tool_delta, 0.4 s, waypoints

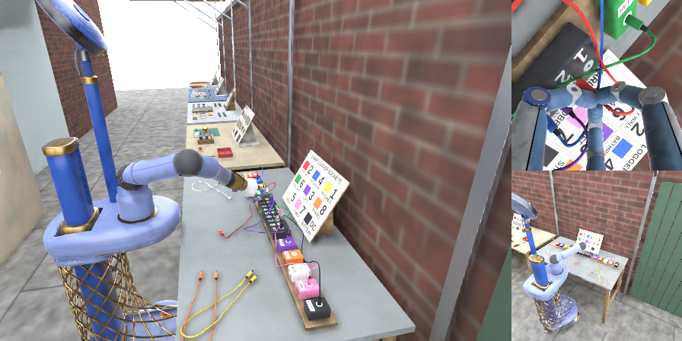R 27 680 1349, 64 57 52, 46 -82 34, 0, tips 0 -8 130, 9 2 134, -8 2 134. Base. Camera 1618, -1 38 92, 100 2 0

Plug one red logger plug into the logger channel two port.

R482511511500500500504t500510493i480491482m521490481 B500500500
